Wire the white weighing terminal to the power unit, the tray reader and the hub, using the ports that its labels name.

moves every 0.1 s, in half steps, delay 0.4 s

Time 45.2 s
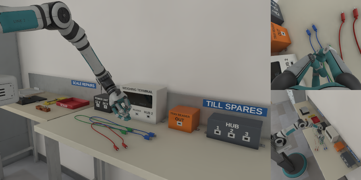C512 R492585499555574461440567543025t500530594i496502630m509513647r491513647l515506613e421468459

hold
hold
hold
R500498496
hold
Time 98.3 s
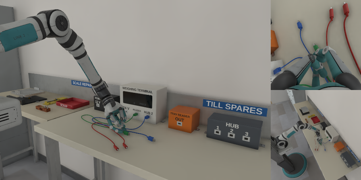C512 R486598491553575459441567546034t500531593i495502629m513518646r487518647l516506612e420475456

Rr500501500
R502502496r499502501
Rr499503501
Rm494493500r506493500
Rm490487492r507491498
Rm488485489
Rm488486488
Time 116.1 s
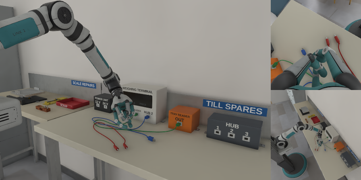C512 R492583470536570438455571554034t500531594i494502629m513519647r487518646l517506611e426469449

R485524493506508499500
R491520495
R496512496
R498504498
hold
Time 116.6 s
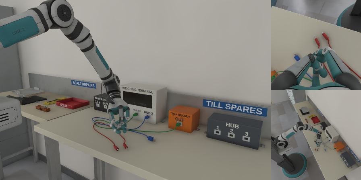C512 R485589467525577441471564571034t500531594i494502629m513519647r487518646l517507611e427467447

hold
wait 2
R505504489500502500500
R508508479
R511512471
R513514469500502500500
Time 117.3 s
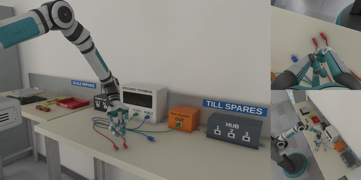C512 R484592467524577441470564571034t500531593i494502629m513519647r487518646l517507612e427469448

R513514471
R510512475
R507512483
R503514490
R501514494
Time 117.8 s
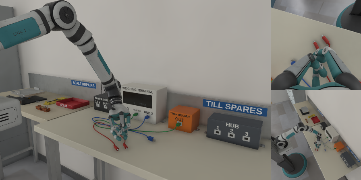C512 R486595462523577441471564571034t500531594i494502629m513519647r487518646l517507611e429469446

R501510494
R501508494
R499508494
R500506496
Rm500502501r500502502
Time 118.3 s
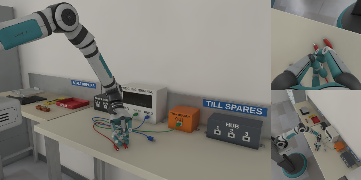C512 R488599458523577440472564571034t500531593i494502629m513519647r487518646l517507612e432471446

Rm501505502r500504503
Rm501507503r499507504
Rm501509503r498509504
Rm495499501r505499501
Rm489488493r511486491
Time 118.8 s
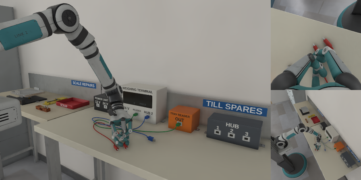C512 R488600458523577441472564572031t500531594i494502629m513516646r487516646l517506611e432472446

Rm488486490r512485489
R500502496m491490491r509489491
Rm491493492r509492492
hold
Rm492496495
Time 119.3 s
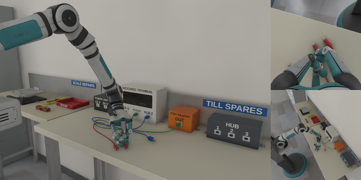C512 R488600457523577441472564572023t500531594i494502629m510511645r491510645l517507611e432472446

hold
hold
hold
R500492498
R500484498
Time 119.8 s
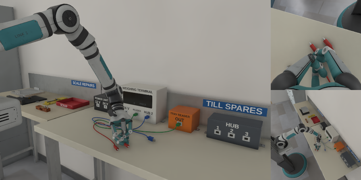C512 R488601457523577440472564571019t500530593i494501629m508505640r491508643l517506612e432472446

R500478498
R500474498
R500470498
R500472498
R500482498
hold
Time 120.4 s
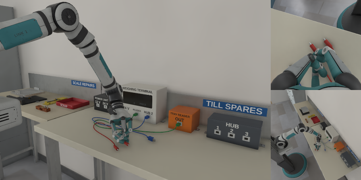C512 R488599457523577440472564571019t500531594i494501629m508505640r491508643l517506611e432470445

hold
hold
hold
hold
R497480506498496500500
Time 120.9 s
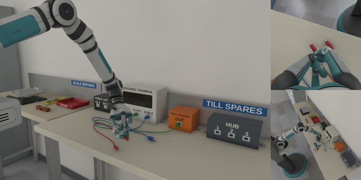C512 R488593457523577441472564572019t500531593i494501629m508505640r491508643l517506612e431467444

R493464517496488500500
R493460529494476503500
R491468537492468503500
R490476543492464503500
R488480543492462503500
R488484543490462503500
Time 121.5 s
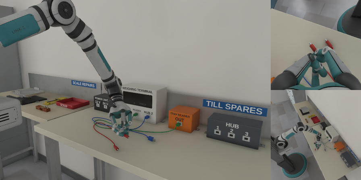C512 R488589459525576440469565569019t500530594i494501629m508505640r491508643l517506611e429465444

R488488545490462503500
R490490545490462505500
R488490545490462505500
R488492547492462503500
R488494547492464503500
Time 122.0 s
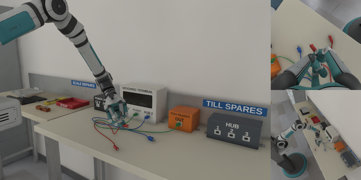C512 R485583470542573446447568550019t500531594i494501629m508505640r491508643l517506611e421462447

R488496547492464503500
R488496547492462503500
R488498547490462503500
R488498547490462503500
R488500547492462505500
